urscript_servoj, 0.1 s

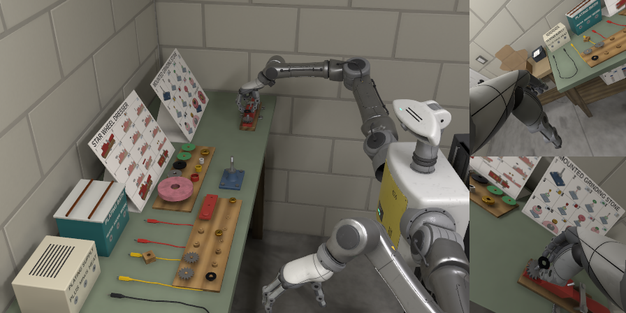R joints 53 109 -64 81 114 -46 -5, 522 -773 92, 2 2 -100, 98 -18 2, 24, tips 15 31 134, 26 73 135, 7 69 135, -11 46 60. L joints 18 89 21 138 89 -93 52, 461 401 202, 0 0 -100, -100 0 0, 104, tips 9 10 133, 25 -112 135, 7 -113 135, -11 -113 131. Torso joints 615. Base. Camera 610 1180 1083, -1 -85 -53, -100 2 0
servoj([0.9323, 1.9043, -1.1152, 1.4058, 1.9956, -0.7953, -0.0913]) # right
rq_move(196) # right
set_thumb([0.015, 0.031, 0.134]) # right
set_index([0.026, 0.073, 0.135]) # right
set_middle([0.007, 0.069, 0.135]) # right
set_ring([-0.011, 0.046, 0.060]) # right
servoj([0.3177, 1.5572, 0.3643, 2.4005, 1.5501, -1.6285, 0.9068]) # left
rq_move(0) # left
set_thumb([0.009, 0.010, 0.133]) # left
set_index([0.025, -0.112, 0.135]) # left
set_middle([0.007, -0.113, 0.135]) # left
set_ring([-0.011, -0.113, 0.131]) # left
set_torso([0.615])
set_base([0.000, 0.000, 0.0000])

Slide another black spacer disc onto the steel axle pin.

servoj([0.9120, 1.9063, -1.1288, 1.4236, 2.0016, -0.7580, -0.0901]) # right
rq_move(233) # right
set_thumb([0.013, 0.038, 0.133]) # right
set_index([0.025, 0.069, 0.134]) # right
set_middle([0.007, 0.067, 0.134]) # right
servoj([0.3183, 1.5575, 0.3627, 2.4000, 1.5496, -1.6277, 0.9067]) # left
set_base([0.000, 0.000, 0.0002])
